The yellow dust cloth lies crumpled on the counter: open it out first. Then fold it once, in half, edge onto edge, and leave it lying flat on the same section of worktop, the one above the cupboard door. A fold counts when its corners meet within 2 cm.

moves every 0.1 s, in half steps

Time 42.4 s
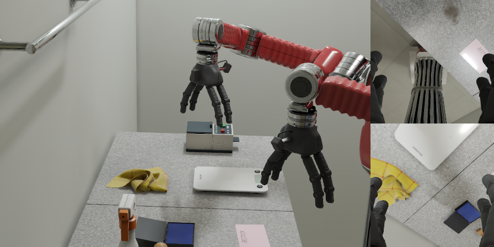C519 R517639664500600500567500426126t518426647i518574647m482574647r482426647e552601734 L562645553500600500433500574126t518574647i518426647m482426647r482574647e638602529

R502498500 L502498500
R490510510500502498500t500504500i500496500m500496500r500504500
R472528522503504497500t500505500i500495500m500495500r500505500
R455546535506506493500r500504500
R445558541508506492500t500504500i500496500m500496500r500504500 L500496502
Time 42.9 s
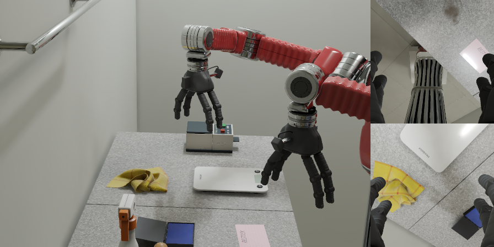C519 R510647669504600503565499424121t518431647i518568647m482568647r482432647e552603734 L562645553500600500433500574126t518574647i518426647m482426647r482574647e638602529

R438566545509506490500
R436568547509508490500t500501500i500499500m500499500r500501500
R438566547508508492500t500507502i500487503m500487503r500513503e486508482
R437566549508508492500t500500499i500499500m500499500r500500499
R438566547508508492500t500502500i500496500m500496500r500504500
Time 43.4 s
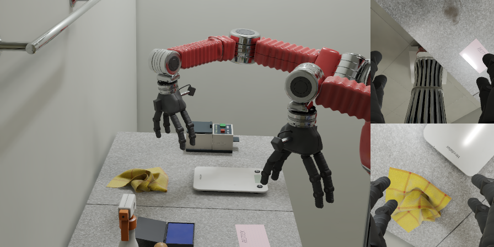C519 R493665681514598509559499419109t518436647i518561648m482561648r482439648e548604729 L562645553500600500433500574126t518574647i518426647m482426647r482574647e638602529

R436564547508508492500t500510501i500486501m500486501r500514501
R445558541508506494500t500499500i500504499m500504499r500497499e473510457
R458544531505504495500i500508498m500508498
R475526519
R490508508
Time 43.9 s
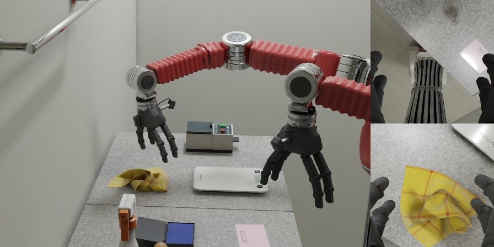C519 R482677689521597513556499417113t518435647i518564647m482564647r482436647e542606719 L562645553500600500433500574126t518574647i518426647m482426647r482574647e638602529

hold
Rr500499500
hold
hold
R502496500
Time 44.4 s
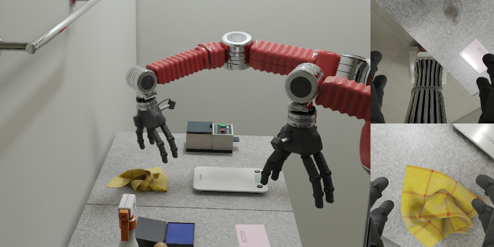C519 R482677689520597513556500417115t518435647i518565646m482565646r482435647e542606719 L562645553500600500433500574126t518574647i518426647m482426647r482574647e638602529

R502494500
hold
hold
R502502502
R502526502500502500500
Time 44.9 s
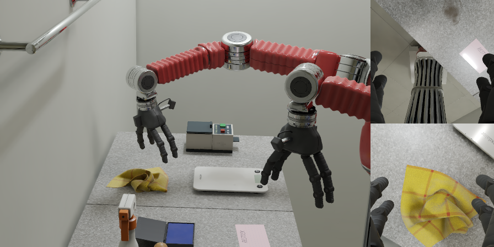C519 R482677689520597513556500417115t518435647i518565646m482565646r482435647e542606719 L562645553500600500433500574126t518574647i518426647m482426647r482574647e638602529

R502554502
R502568500
R502564500
R502552500500500500500
R502536502
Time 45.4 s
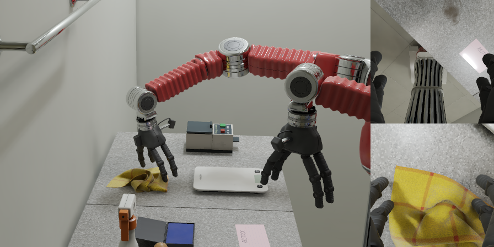C519 R482693689521597514555500416115t518435647i518565646m482565646r482435647e540610716 L562645553500600500433500574126t518574647i518426647m482426647r482574647e638602529

R502518502
hold
hold
hold
hold
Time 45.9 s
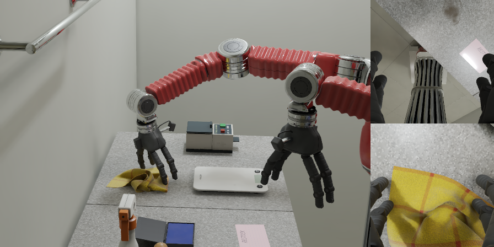C519 R482695689520597513555500416115t518435647i518565646m482566646r482434647e540611716 L562645553500600500433500574126t518574647i518426647m482426647r482574647e638602529

R500502502500498500500
R495502511500490500500
R489500522500480498500m500499501
R484500533500470498500r500501500
R481500539500464498500
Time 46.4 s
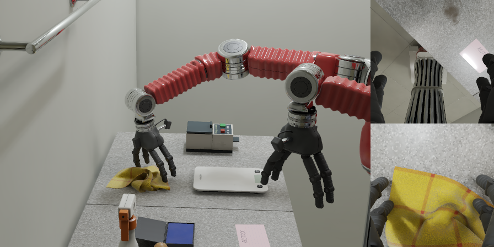C519 R479695694518597516568500426115t518435647i518565646m482567646r482435646e540612716 L562645553500600500433500574126t518574647i518426647m482426647r482574647e638602529

R480502543500462500500
R478502544500462500500m500497500
R478502544500462500500
R478502542502462500500m500497501
R478500542502462498500
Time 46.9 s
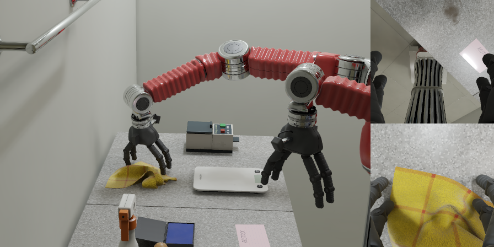C519 R473695704511597521588500453115t518435647i518565646m482567646r482435646e541612717 L562645553500600500433500574126t518574647i518426647m482426647r482574647e638602529

R478500544500462498500
R478500544500462500500
R480502545502462500500r500499501
R480502545502462500500
R480500543500462500500
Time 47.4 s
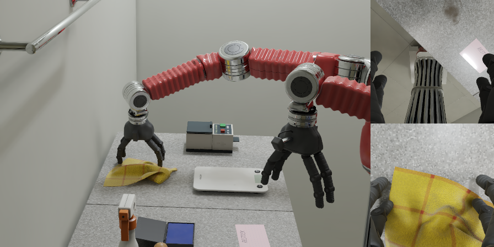C519 R467695714504597524599500485115t518435647i518565646m482566647r482434647e541614718 L562644553500600500433500574126t518574647i518426647m482426647r482574647e638602529

R478502544500462500500
R478502542502464500500m500497500r500501500
R484502535502470500500
R487502528502476500500
R494500519r500501500
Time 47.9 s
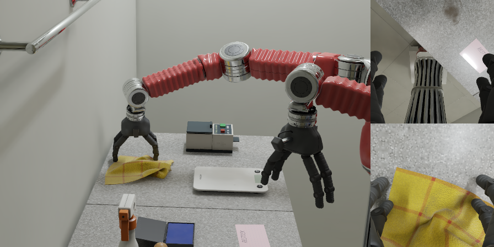C519 R462695722497597524599500512115t518435647i518565646m482564646r482434647e542615720 L562644553500600500433500574126t518574647i518426647m482426647r482574647e638602529

R498496510r500502500
R501472504500498500500m500499501
R504442501
R513416495500500500500m500501500r500499500e516470530
R529410488r500499500e525474543
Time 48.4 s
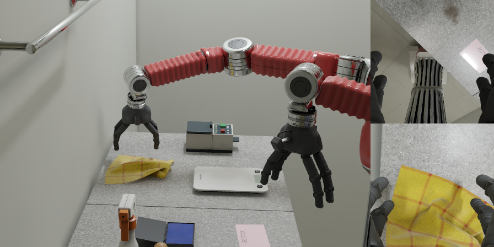C519 R464682722497597524599500513115t518435647i518565646m482564647r482435647e544611724 L562644553500600500433500574126t518574647i518426647m482426647r482574647e638602529

R555432476m500502500e538490558
R577456468m500501500
R589472463
R594478458
R596482458
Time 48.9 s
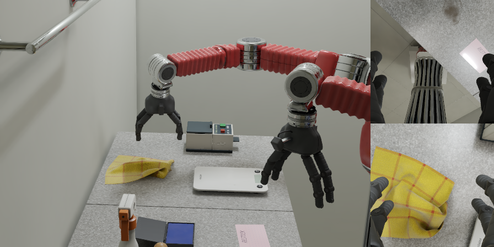C519 R484673713496597524599501513114t518435647i518565646m482565647r482435647e556612740 L562645553500600500433500574126t518574647i518426647m482426647r482574647e638602529

R598482457e539524538
R598482457e534526530
R598482457e531524526
R596482458e526518520
R594484458e519512515
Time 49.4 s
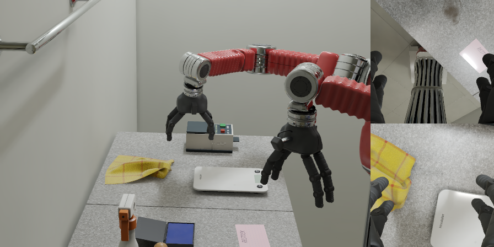C519 R506668703496597524599501513114t518435647i518565646m482565647r482435647e565618748 L562644553500600500433500574126t518574647i518426647m482426647r482574647e638602529

R582486465e516508512
R561490475e507508504
R532494487
R513498495
hold
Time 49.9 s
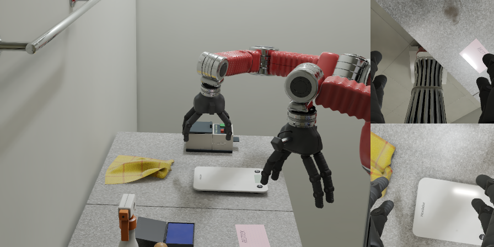C519 R519667697497597524599500513114t518435647i518565646m482565647r482435647e568620750 L562645553500600500433500574126t518574647i518426647m482426647r482574647e638602529

R502498500
R500498500t500501500i500498500r500501500
R494498499500510500500t500505500i500495500m500496500r500505500
R489500495500520500500t500508500i500495500m500493500r500508500
R483502494500526500500t500509500i500495500m500491500r500505500
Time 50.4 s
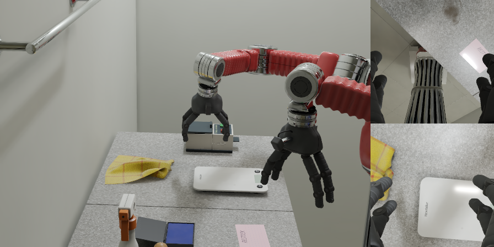C519 R518667697499597524600500506105t518440647i518561646m482561647r482439647e566619749 L562644553500600500433500574126t518574647i518426647m482426647r482574647e638602529

R481502494500528500500t500501500i500495500m500496500r500505500
R479500493500532500500t500499500i500495500m500496500r500504500
R475500492500536500500t500499500
R475502492500538500500t500502499
R475502492500538500500t500501500i500496501m500498500r500504501
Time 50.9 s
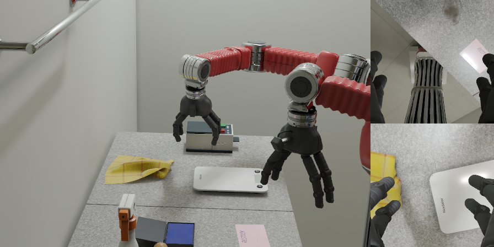C519 R512668694508597524596499472096t518443647i518555646m482555647r482445647e560615744 L562645553500600500433500574126t518574647i518426647m482426647r482574647e638602529

R477502493500538502500t500508501i500486501m500487501r500514501
R475500492500538502500t500502500i500500501m500500499r500500499
R476502490500538500500i500504499m500503499r500496499
R475502492500538500500
R475502492500538500500i500503499m500503500
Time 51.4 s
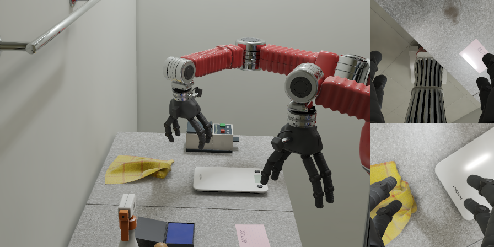C519 R506669692514597520583500444092t518446647i518553647m482553646r482447646e555612739 L562645553500600500433500574126t518574647i518426647m482426647r482574647e638602529

R475500492500538502500
R475502492500536502500
R475502492500538500500
R475502492500538500500e485486478
R477500493500538500500e486488478
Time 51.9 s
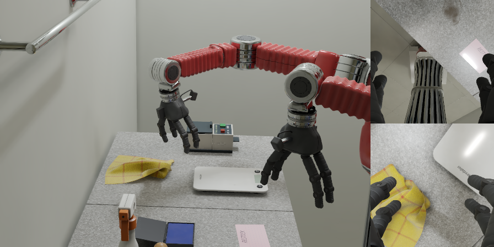C519 R498670689521597514556500417093t518446647i518554646m482555647r482446646e551610733 L562644553500600500433500574126t518574647i518426647m482426647r482574647e638602529

R477500493500538502500e488488479
R475502492500538502500
R475500492500538500500
R477502495500536500500
R475502492500538502500
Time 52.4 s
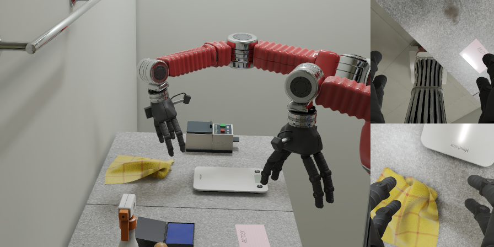C519 R492671687524597506525500403093t518446647i518554646m482555647r482446646e547607728 L562645553500600500433500574126t518574647i518426647m482426647r482574647e638602529

R477502493500538500500
R477500493502538500500
R477502493500538500500
R475502492500538502500
R477502495500536502500
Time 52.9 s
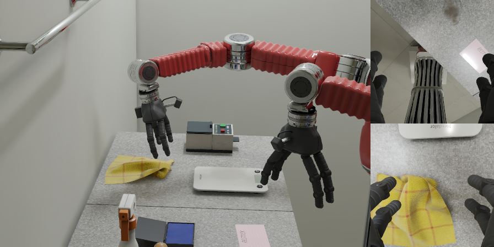C519 R485672684525597498490500401093t518446647i518554646m482555647r482446646e544607723 L562645553500600500433500574126t518574647i518426647m482426647r482574647e638602529

R475500492500538500500
R477500493500538500500
R477502493500538500500
R477502493500538502500
R477500493500536502500e493496484
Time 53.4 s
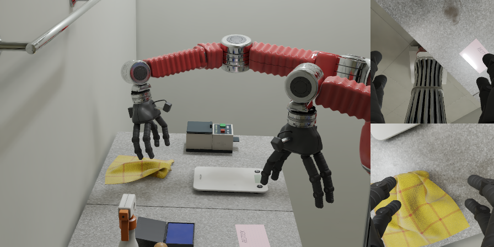C519 R479673682523597490460500409093t518446647i518554646m482555647r482446646e542607719 L562645553500600500433500574126t518574647i518426647m482426647r482574647e638602529

R477500493500538500500e493496484
R477500493500538500500e493498484
R477502495500538500500
R477502495502538500500
R478502491500538502500
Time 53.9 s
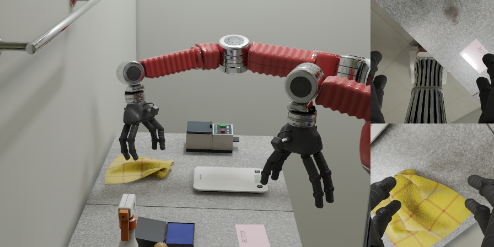C519 R472674680518597483428501430093t518446647i518554646m482555647r482446646e540607714 L562645553500600500433500574126t518574647i518426647m482426647r482574647e638602529

R478502491500538502500
R479502495500538500500
R477500493500536500500
R478500491500536500500
R481500494500532502500
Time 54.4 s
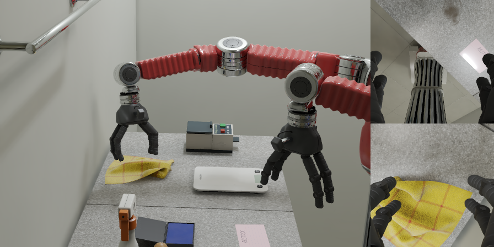C519 R466675677512597478410501456093t518446647i518554646m482555647r482446646e538608711 L562645553500600500433500574126t518574647i518426647m482426647r482574647e638602529

R484500496500528502500
R486500497500524500500
R487500495500522500500
R493498496
hold
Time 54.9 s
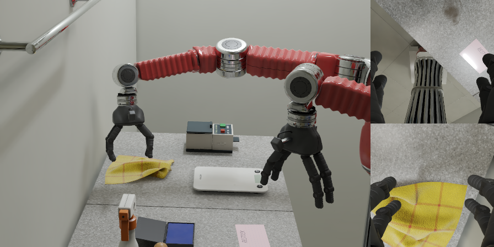C519 R462676676507597477403501475093t518446647i518554646m482555647r482446646e538609709 L562645553500600500433500574126t518574647i518426647m482426647r482574647e638602529

R502496502500502500500
hold
hold
R502528500500498502500e500502500
R504558501
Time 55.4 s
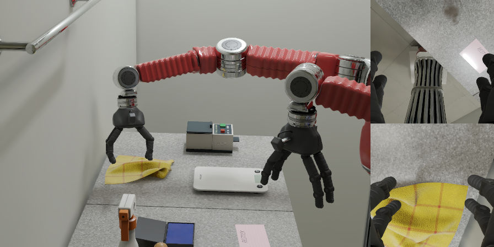C519 R462680676506597476403500475093t518446647i518554646m482555647r482446646e538609709 L562645553500600500433500574126t518574647i518426647m482426647r482574647e638602529

R504572501
R504570499
R502554498
R502536500
R502516500502500502500
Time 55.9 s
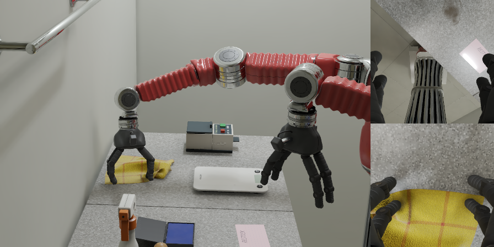C519 R463694675506597476403500475093t518446647i518554646m482554646r482445646e537616706 L562645553500600500433500574126t518574647i518426647m482426647r482574647e638602529

R502504502
hold
hold
hold
R500504498r500500501
R499504479498508500500
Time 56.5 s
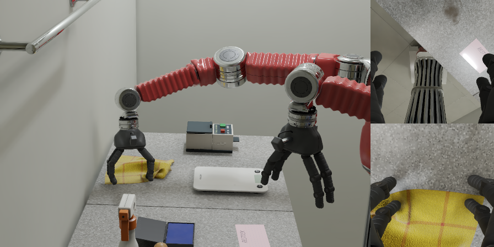C519 R463695675505597477403500475093t518446647i518554646m482555646r482446646e537616706 L562645553500600500433500574126t518574647i518426647m482426647r482574647e638602529

R496504456498516500500r500500501
R492504439500520500500
R489504432500522500500
R489504430498524500500r500503501
R491504430498524500500m500499501r500504501
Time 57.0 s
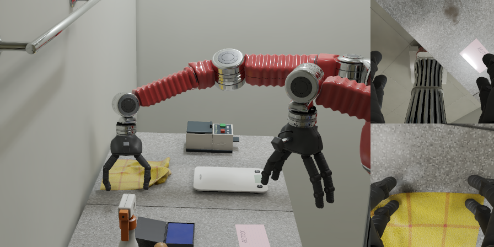C519 R460695661502597477400500492093t518446647i518554646m482555646r482443646e535616699 L562645553500600500433500574126t518574647i518426647m482426647r482574647e638602529

R491504430500522500500e492498453
R491504432500522502500r500504501e490498455
R492504439498520502500r500505501e493500459
R493504451498516500500m500498500e496508462
R497506470498510500500
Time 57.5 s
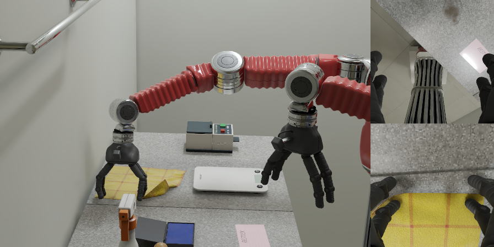C519 R457694645498597477401500510093t518446647i518554646m482555647r482445647e533616687 L562644553500600500433500574126t518574647i518426647m482426647r482574647e638602529

R499500487
R500476498
R502446500500502502500
R505416515500508502500r500499499
R511408533500514500500m500501500r500498499
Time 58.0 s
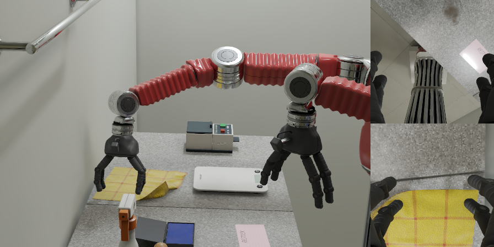C519 R457688644497597476401500513093t518446647i518554646m482554647r482448647e533610691 L561645553500600500433500574126t518574647i518426647m482426647r482574647e638602529

R516432557500524500500
R518462572500532500500r500498500
R521480579498536500500r500499500
R521484579498536500500
R520486581500536500500
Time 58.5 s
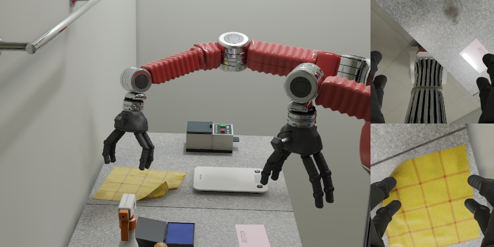C519 R462675662489597478409499541093t518446647i518554646m482555647r482446647e540605713 L562645553500600500433500574126t518574647i518426647m482426647r482574647e638602529

R519488578500536500500
R520488581500538498500
R520488581500538498500
R520486581500536500500
R521488579500534500500
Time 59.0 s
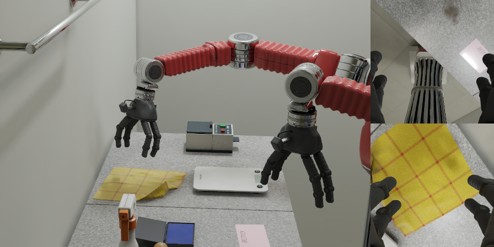C519 R466672683483597482427500569093t518446647i518554646m482555647r482446647e549608731 L562645553500600500433500574126t518574647i518426647m482426647r482574647e638602529

R520488581500536500500
R519488580500536500500
R519486580500536500500
R521488577500536498500
R519488576500536500500
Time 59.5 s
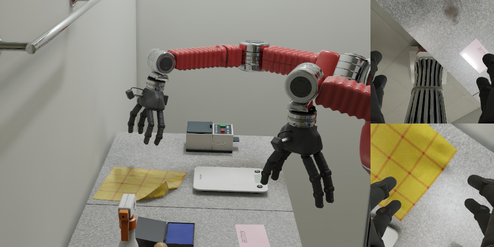C519 R471670704478597488453500588093t518446647i518554646m482555647r482446647e559615743 L562644553500600500433500574126t518574647i518426647m482426647r482574647e638602529

R519488578500536500500e535530528
R519488576500536500500e533530526
R518490572502534500500e528526521
R515492561502528498500
R512492546500520498500
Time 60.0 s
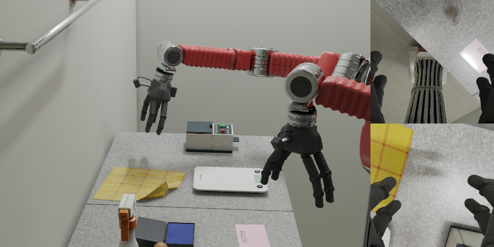C519 R476667723476597496483500598093t518446647i518554646m482555647r482446647e567622750 L562644553500600500433500574126t518574647i518426647m482426647r482574647e638602529

R507494524500510500500
hold
hold
hold
hold
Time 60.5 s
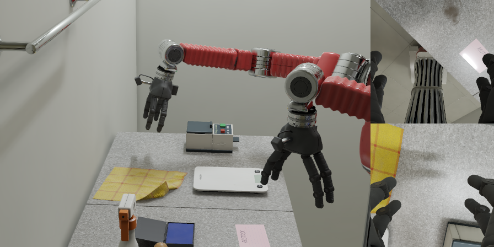C519 R476667726476597497487500599093t518446647i518554646m482555647r482446647e569622750 L562645553500600500433500574126t518574647i518426647m482426647r482574647e638602529

R502502472498500500500t500502500i500498500m500499500r500502500
R505506444496498499500t500505500i500494500m500495500r500505500
R505510423494496499500t500509500i500491500m500492500r500508500
R507512415492494498500t500510500i500489500m500489500r500510500
R506512413492494498500t500508500i500489500m500489500r500511500
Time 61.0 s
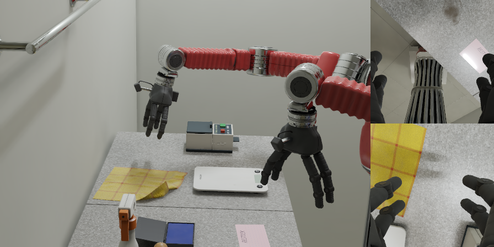C519 R477669711477597493485504599075t518454647i518546646m482547647r482453647e566620748 L562645553500600500433500574126t518574647i518426647m482426647r482574647e638602529

R508512412492494498500t500505500i500489500m500489500r500511500
R506510411492494498500t500504500i500489500m500489500r500512500
R508512412492496498500t500505500i500488500m500488500r500512500
R508512412492496500500t500508500i500495500m500490500r500505500
R508512413492494500500t500510500i500495500m500495500r500505500
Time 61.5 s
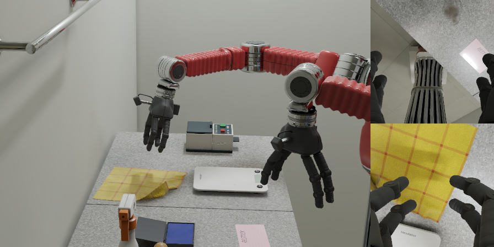C519 R479673687478597486481510598051t518464647i518530646m482530647r482469647e559615743 L562645553500600500433500574126t518574647i518426647m482426647r482574647e638602529

R505510415492494498500t500503500i500499500r500502500
R505510415492496498500t500508498i500485496m500486496r500516496
R505508425494496499500t500502500i500499500m500498500r500501500
R507508442496496499500i500500501m500500501r500500501
R505502468t500501501i500505502m500505502r500495502
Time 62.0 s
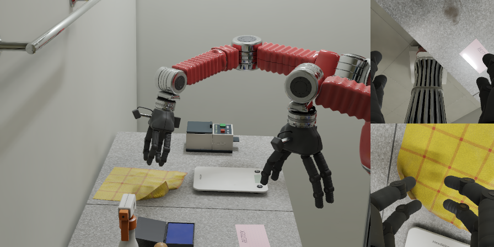C519 R480677667481596480477515596038t518471646i518525646m482524646r482475646e551610734 L562645553500600500433500574126t518574647i518426647m482426647r482574647e638602529

hold
R500496500498500502500m500502500r500499500
hold
hold
R502524500
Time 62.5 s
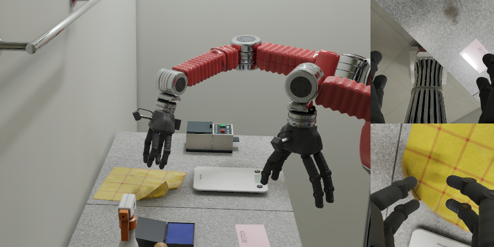C519 R480677666480596479476516596038t518473647i518527647m482527647r482473647e551610734 L562645553500600500433500574126t518574647i518426647m482426647r482574647e638602529

R502552500
R502566502
R500562502
R502548502
R502534500
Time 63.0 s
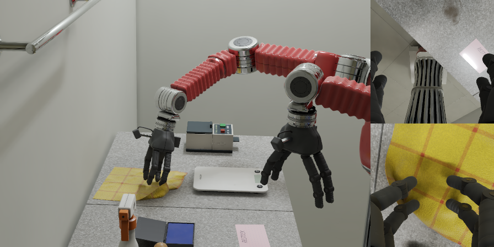C519 R480692666480596479476516596038t518473647i518527647m482527647r482473647e549612732 L562645553500600500433500574126t518574647i518426647m482426647r482574647e638602529

R502516500
R502504502
hold
hold
R502504498t500497500i500504500m500505501r500497500
R503504495500500500500t500493500i500507500m500510501r500493500
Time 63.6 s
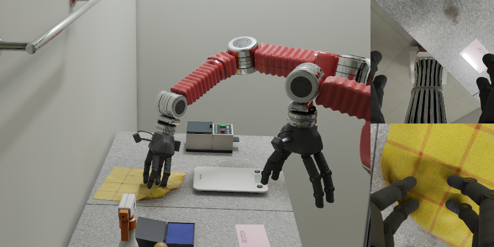C519 R480694665480596479476516596041t518471647i518529647m482528646r482472647e549612731 L562644553500600500433500574126t518574647i518426647m482426647r482574647e638602529

R503504495502500500500t500490500i500510500m500514501r500490500
R503504495504500501500t500489500i500511500m500518501r500489500
R503504497504500501500t500489500i500511500m500523500r500488500
R503504497506500501500t500491500i500510500m500526500r500490500
R503504497506500501500m500525500
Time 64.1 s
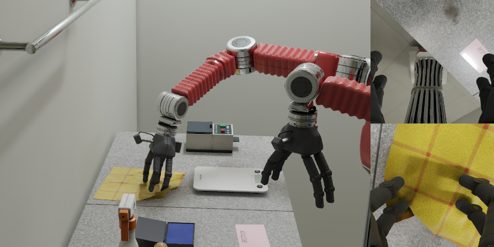C519 R480693663479596484476511596073t518455647i518544647m482544646r482456647e548611729 L562644553500600500433500574126t518574647i518426647m482426647r482574647e638602529

R505506497506500501500m500521500
R504508499506500501500m500516499
R502508498506500501500m500511499
R503508497506500501500m500507500
R503506497506502501500m500503501
